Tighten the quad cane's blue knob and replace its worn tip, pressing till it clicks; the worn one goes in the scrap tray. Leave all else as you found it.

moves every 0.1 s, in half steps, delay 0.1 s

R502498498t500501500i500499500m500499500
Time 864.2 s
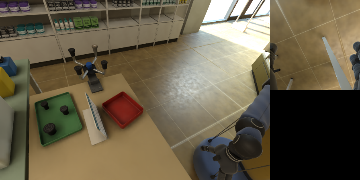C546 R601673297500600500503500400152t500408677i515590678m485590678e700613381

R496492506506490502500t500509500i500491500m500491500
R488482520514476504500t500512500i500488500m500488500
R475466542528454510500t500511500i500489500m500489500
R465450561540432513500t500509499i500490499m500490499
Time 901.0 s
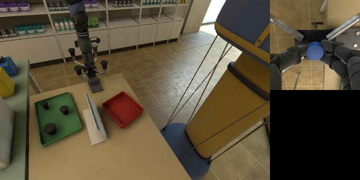C546 R436625422500600500530500405024t500474676i515521677m485521677e490497506

R503496497500602502500
R503496497500600502500
R502496499500594500500e502516499
R502496499500578500500
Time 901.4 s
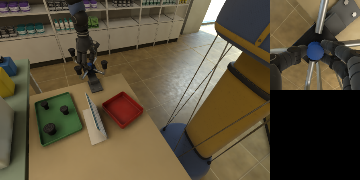C546 R436625422500600500459500409024t500474675i515520677m485521677e492501507

R503496497502554500500
R502496499502528500500
hold
R502496499500502500500
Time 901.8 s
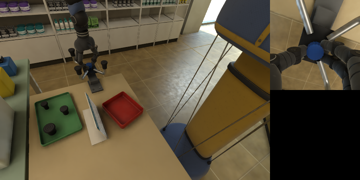C546 R436625422500600500426500432024t500474675i515520677m485521677e492503507

hold
R502496499500514500500
R502496499500540500500
R502496499500552500500
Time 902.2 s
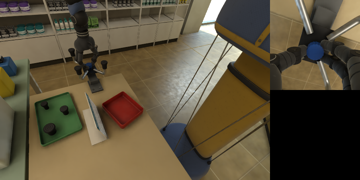C546 R436625422500600500425500434024t500474675i515520677m485521677e492503507

R502496499502538500500
R500496500502532500500i500481491m500475490
R500496502500542500500e500502500
R501496504500546500500
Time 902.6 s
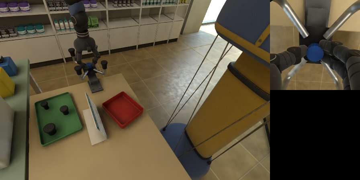C546 R436625422500600500410500456023t500474675i515517677m485522677e493505506

R501494506500530500500i500484493
hold
hold
Rt500523491i500489495m500478492
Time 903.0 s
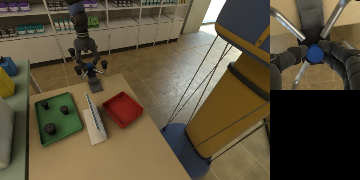C546 R436625421500600500404500474022t500474675i515515676m485523677e493505507

Rt500509497i500496498m500491497
Rt500499500i500501500m500501500
Rt500498500i500502500m500502500
Rt500497500i500503500m500502500
Rt500497500i500503500m500503500
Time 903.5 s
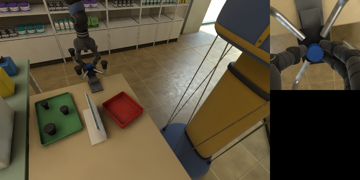C546 R436625421500600500403500475027t500472676i515518677m485525678e493505507

Rt500490500i500516500m500509500
R501498502i500519500m500509500
Rt500495500i500519500m500510500
Rt500499501i500507501m500508501
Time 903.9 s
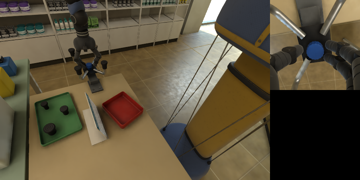C546 R436625423500600500403500476047t500463676i515534677m485532677e493505507

Ri500500501m500505501
R503488497502498500500i500497501m500501501
R504476499501494502500i500497500m500498500e494480499
R502458499500474500500e491456502
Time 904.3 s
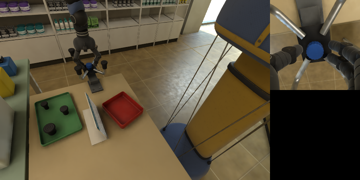C546 R436624422500600500403500475052t500463677i515537678m485538678e493505507

R502446499500452500500e493450504
R502430499500430500500e496454507
R504418501500412498500e500452510
R505418514500404498500e504450517
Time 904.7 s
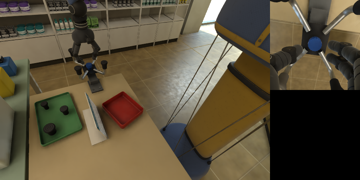C546 R436612422499600500420499440050t500463677i515536678m485536678e492495508

R507434532500402498500
R512458554500406498500
R515478574500410498500
R517492584500412498500
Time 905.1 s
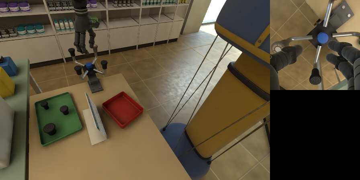C546 R437601431500600500477500403050t500463677i515536678m485536678e495486515

R516498586500412500500e541482551
R516500580500416500500
R512514561502438500500
R509530539502462500500
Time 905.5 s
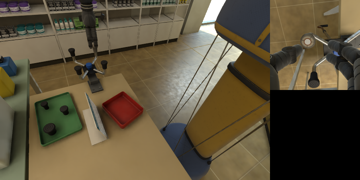C546 R440601448500600500537500407050t500463677i515536678m485536678e504482526

R506544516500482500500
R503550505500494500500t500504500i500496500m500496500
R502544500t500505500i500495500m500495500
R502530499t500505500m500495500
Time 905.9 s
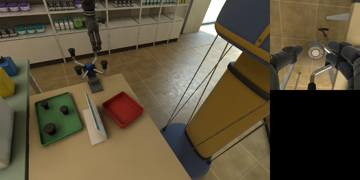C546 R440610452500600500548500412049t500463677i515535678m485535678e506485528

R504514499t500505500i500495500m500495500
Rt500505500i500496500m500495500
Rt500505500i500496500m500495500
Rt500505500i500496500m500495500
